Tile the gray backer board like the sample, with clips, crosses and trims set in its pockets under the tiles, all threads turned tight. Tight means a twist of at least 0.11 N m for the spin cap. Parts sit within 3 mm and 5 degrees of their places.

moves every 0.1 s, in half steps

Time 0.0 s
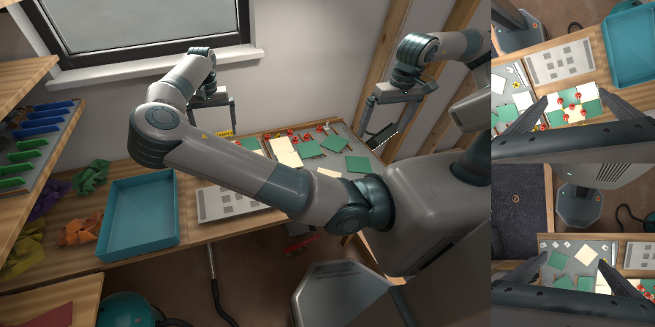C545 R607626405500600500400500490128e685574435 L464629419500600500400500490128e456564334

R501498498 L501498498
B499503505
B497511519
B493522538
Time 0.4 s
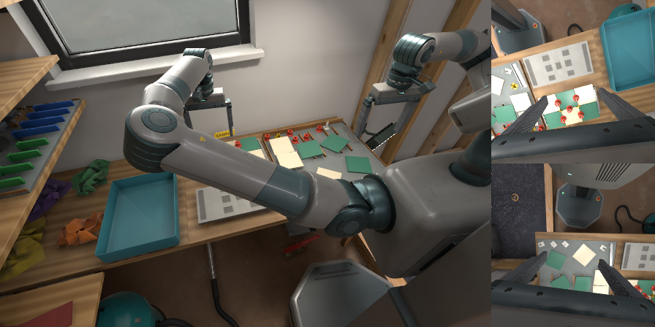C545 R603626405499600499401499487128e680574436 L460629414499600500401499487128e454564330

R494498493 L494500493 B489532554
B487537563
B487539565
B488535560
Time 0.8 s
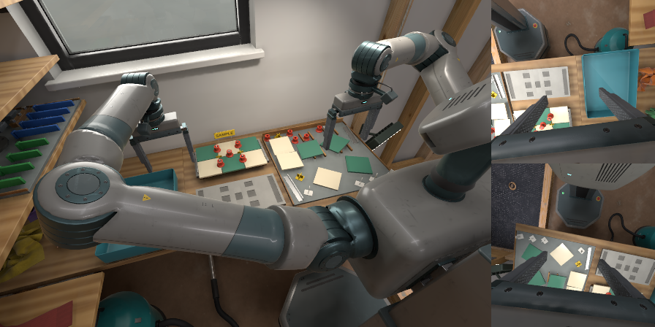C545 R571626393501600500405500470128e645574440 L428629377500600500405501470128e440564297

B490528549
B494518533
B497508515
L507496504
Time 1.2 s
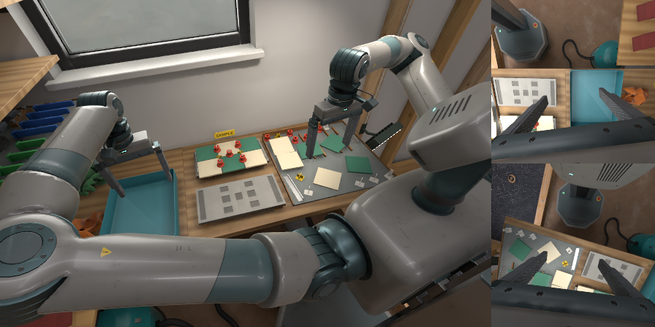C545 R559626387501600500407501462128e625574439 L418629359500600501407501462128e435564276

B500500501
B500502504
B499504507
B499505508
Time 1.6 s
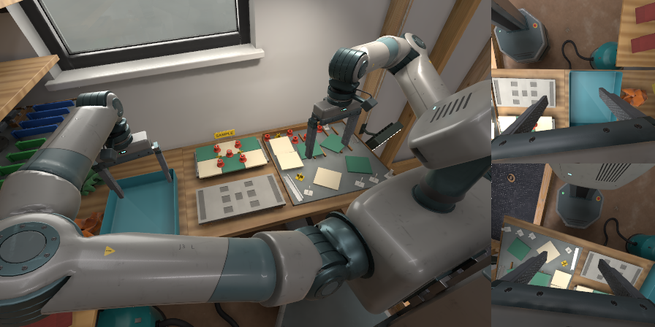C545 R557626387500600500408500461128e622574439 L417629357500600500408500461128e434564274

B498506509
B498507511
B498507512
B498508513
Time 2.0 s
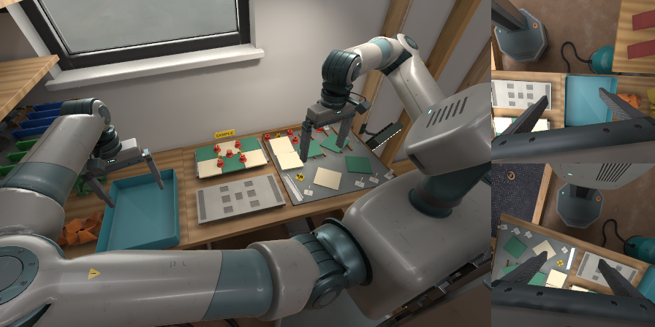C545 R553626384500600500409500458128e616574438 L414629351500600500409500458128e433564268

B497509515
B497510516
R501498498 B497510517
B497510517
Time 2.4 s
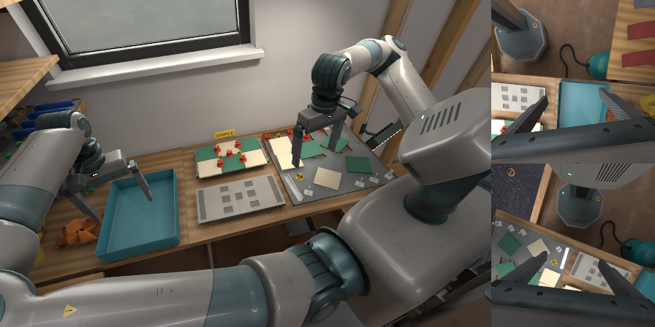C545 R545626379500600500411500454128e607574436 L407629339500600500411500454128e432564258

B497510518
B497510518
B497511519
B497511519
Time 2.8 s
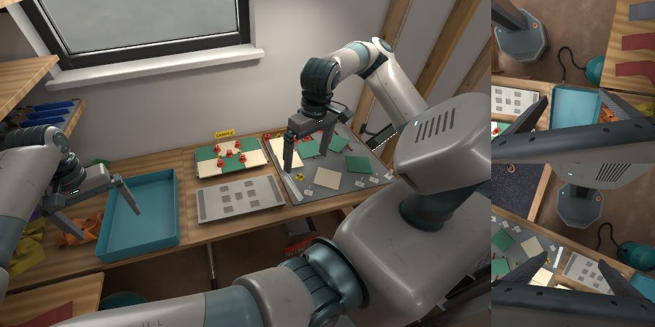C545 R538626374500600500414500449128e596574434 L403629326500600500414500449128e431564247

B497511518
B496510517
B496510517
B497510517
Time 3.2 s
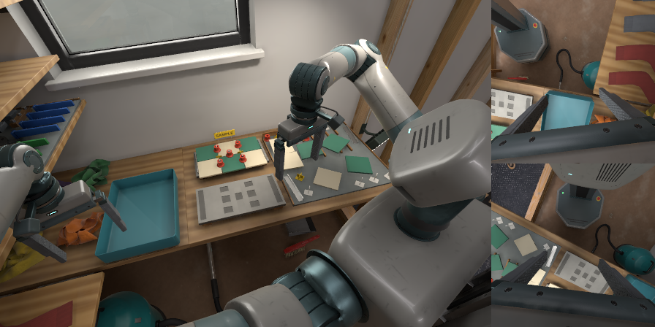C545 R532626369500600500416500445128e586574432 L399629315500600500416500445128e430564236

B498509516
B498509515
B497508514
B498507512
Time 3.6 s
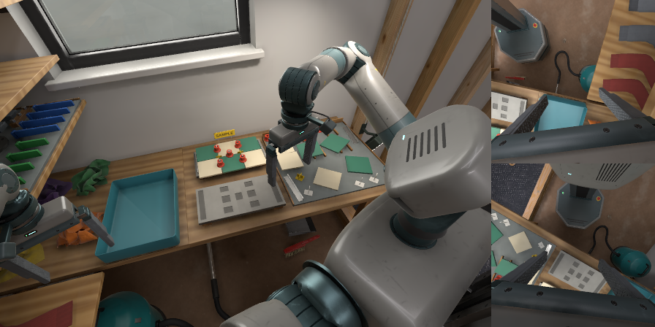C545 R525626364500600500419500441128e577574429 L395629303500600500419500441128e430564227

B498506511
B498506509
B498505508
B499503506
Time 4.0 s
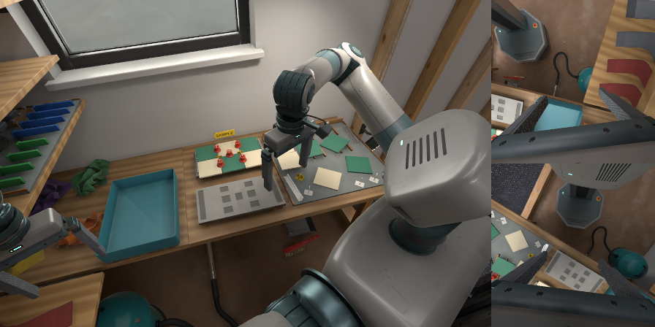C545 R522626361500600500420500440128e572574427 L393629298500600500420500439128e431564221

B500502504
B500501502
hold
B500501502
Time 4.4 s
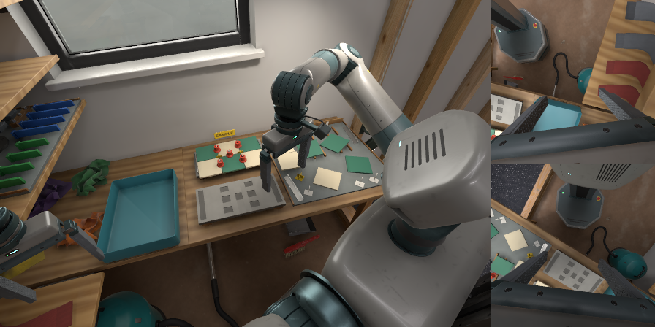C545 R521626360500600500421500439128e571574427 L393629296500600500421500439128e431564219

B499502503
B499503505
B499503506
B499504507
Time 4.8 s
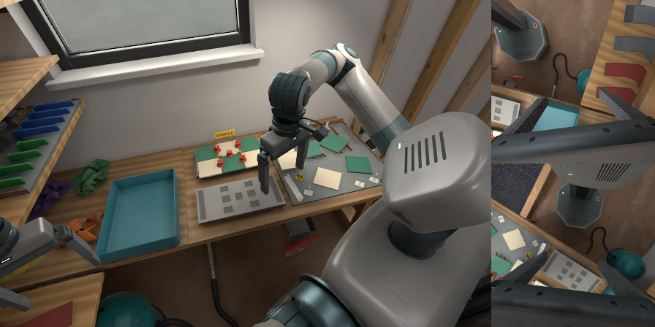C545 R519626358500600500422500438128e568574426 L392629292500600500422500438128e431564216

B499505507
B499505508
B498505509
B498505508
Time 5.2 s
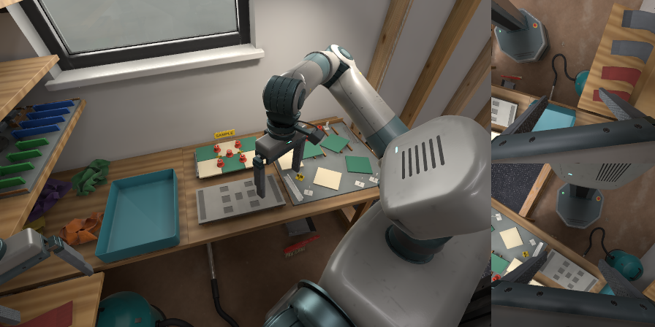C545 R516626355500600500423500436128e564574424 L390629286500600500423500436128e431564212

B499505507
B499504506
B499503505
B499502504
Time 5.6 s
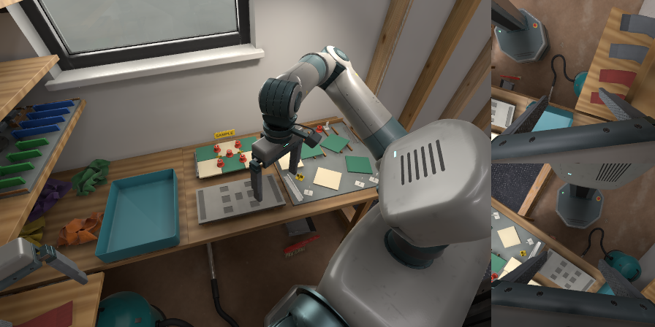C545 R514626353500600500424500435128e560574422 L390629282500600500424500435128e432564208

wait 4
L502498500500500500500
hold
hold
hold
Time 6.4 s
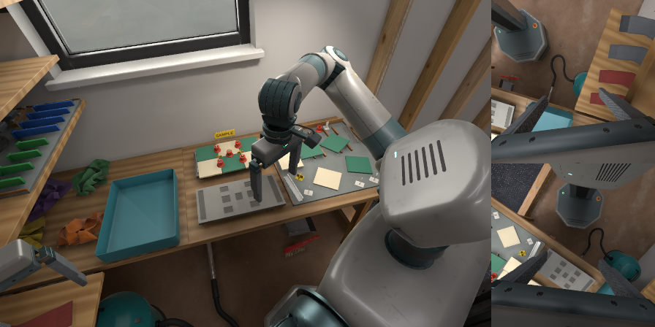C545 R514626352500600500424500434128e559574422 L390629281500600500424500434128e432564207

hold
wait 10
R516514515500508500460 L525498502
R528530530500518500460 L549498507
R547552553500530500460 L577498513
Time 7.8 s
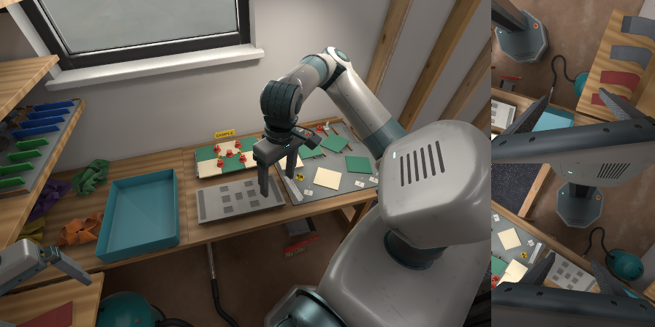C545 R516628355500600500421500439077e561575424 L394629282500600500424500434128e432564206

R561566566500538500460 L592496515
R569576576500544500460 L583496513
R570580580500546500467e608556551 L566496509
R570582580500548500500 L538498505
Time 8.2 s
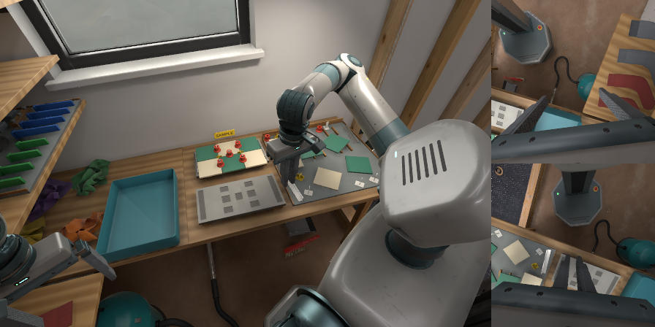C545 R525639366500600500410500456015e576584432 L405629284499600500424499435128e435562204

R570582578500548500500
R570582578502546500500
R570582580502546500500
R570582580502546500500 L504498499
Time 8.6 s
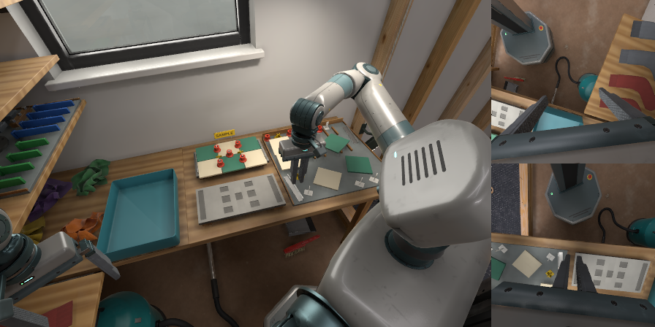C545 R537654380500600500401500484015e595594438 L407629284500600500424500435128e435562204

R572582580500548500500e632564510
R572582580500548500500
R570582580500546502500
R570584578502546500500
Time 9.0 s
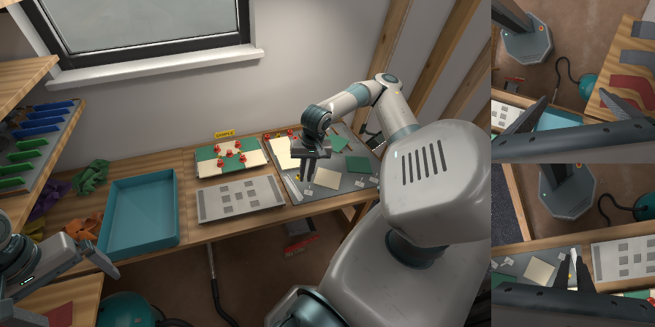C545 R548668393500600499401500511015e616605439 L407629284500600500424500435128e435562204

R567586575502544500500
R555592561502536500500
R542594546502526500500
R525584527502516500500
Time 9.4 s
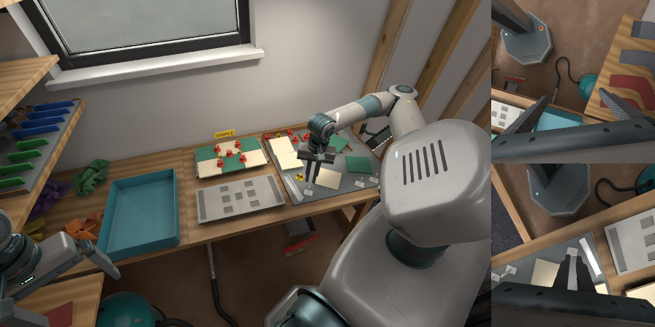C545 R556683403500600500405500530015e633615436 L407629284500600500424500435128e435562204

R511566514
R505538503
R502518500e502502501
hold
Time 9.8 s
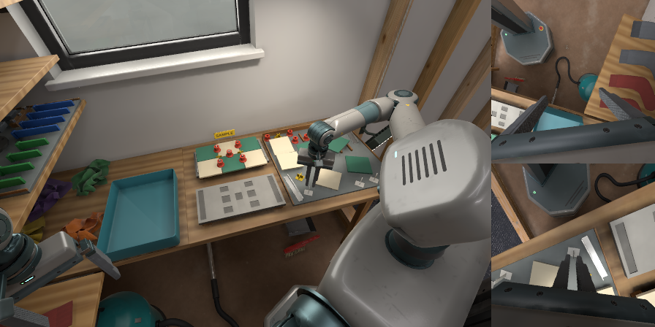C545 R557690404500600500405500532015e635619436 L407629284500600500424500435128e435562204

hold
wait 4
R501498498 L504496499
hold
hold
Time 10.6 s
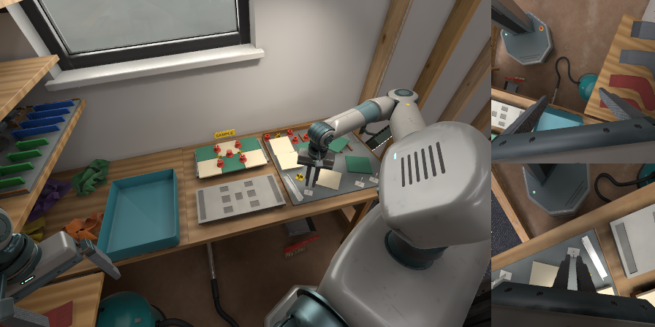C545 R557689404500600500405500532015e635618436 L407629284500600500424500435128e435562204

L503498497
R502498500
hold
hold
R502516500
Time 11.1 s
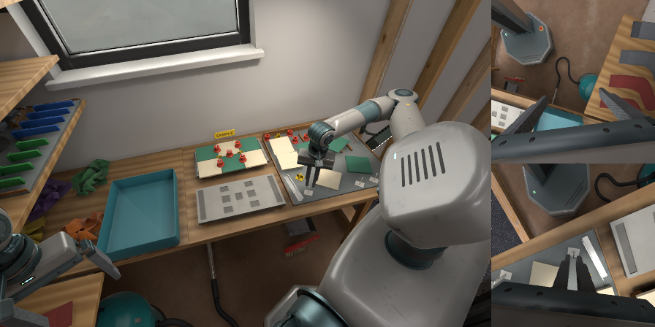C545 R557689404500600500405500532015e635618436 L408629284500600500424500435128e435562204

R500534498
R501546498
R500544498500498502500
R502528500
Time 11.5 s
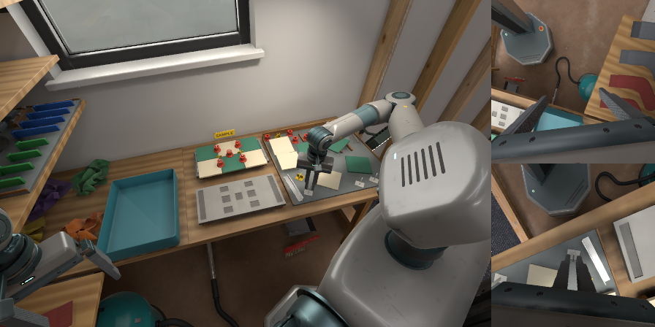C545 R557695404500600500405500532015e635621436 L408629284500600500424500435128e435562204

R502514500
hold
R501500498500500500485
hold
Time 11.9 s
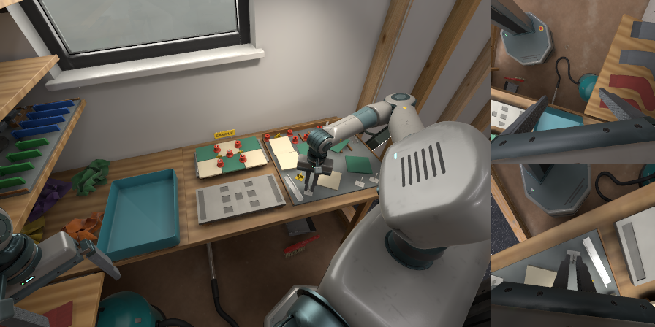C545 R557697404500600500405500531015e635622436 L408629284500600500424500435128e435562204

hold
hold
hold
hold
R502474500
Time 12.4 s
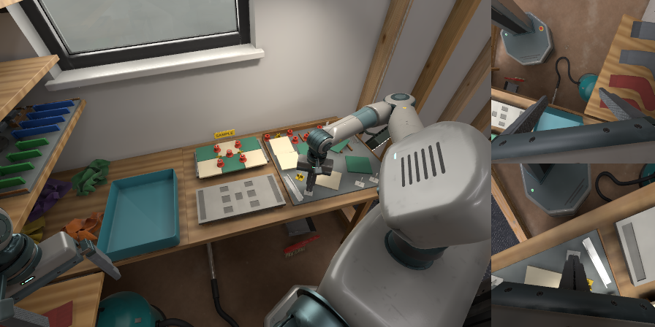C545 R557697404500600500405500531001e635623436 L408629284500600500424500435128e435562204

R502444500
R500406500
R495384497
R469382491500494500500e458440512
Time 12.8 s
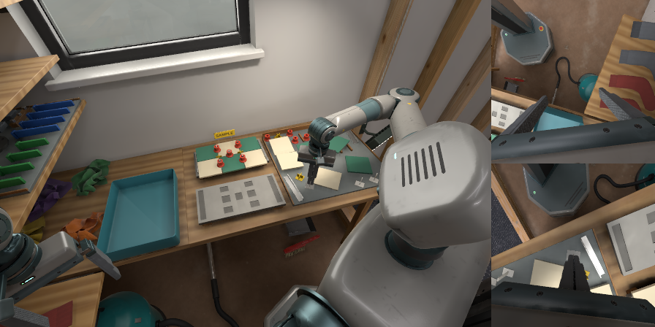C545 R556683404500600500405499531001e635617436 L408629284500600500424500435128e435562204

R440398481501488498500e413442523
R405432473503482497500e369450529
R384464468503480497500
R370486465503478497500
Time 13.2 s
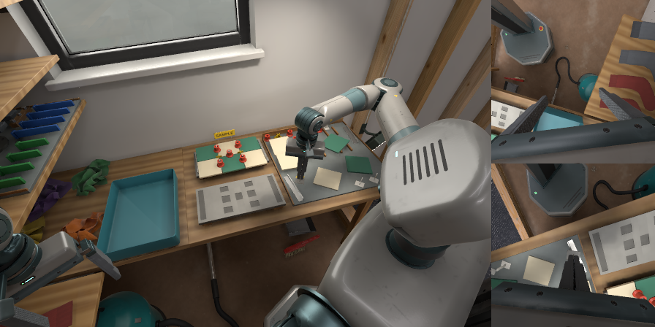C545 R542672400501600502403501522001e618609439 L407629284500600500424500435128e435562204

R366494464505476497500
R366496464506476499500
R366498464506476499500e339490487
R364498464504476499500
